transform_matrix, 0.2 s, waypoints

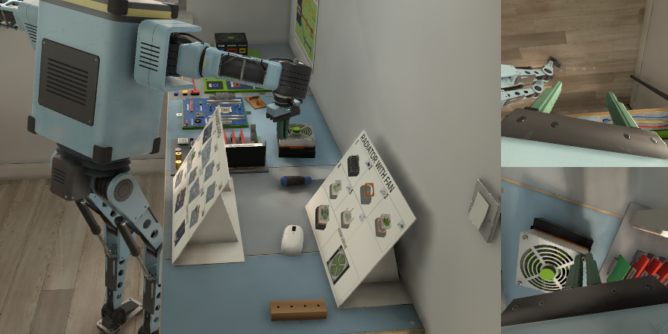R 406 -390 76, 1 -1 -100, -95 33 -1, 8. L 241 419 263, 0 1 -100, 91 41 1, 82. Base. Camera -1086 -1296 1021, 70 49 -53, 58 -81 2
right matrix: -0.327 -0.945 0.006 0.406 -0.945 0.327 -0.010 -0.390 0.008 -0.009 -1.000 0.076; gripper: 0.008
left matrix: -0.407 0.913 0.004 0.241 0.913 0.407 0.014 0.419 0.011 0.009 -1.000 0.263; gripper: 0.082
base: 0.000 0.000 0.000

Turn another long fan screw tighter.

right matrix: -0.327 -0.945 0.005 0.404 -0.945 0.327 -0.011 -0.390 0.009 -0.008 -1.000 0.070; gripper: 0.000
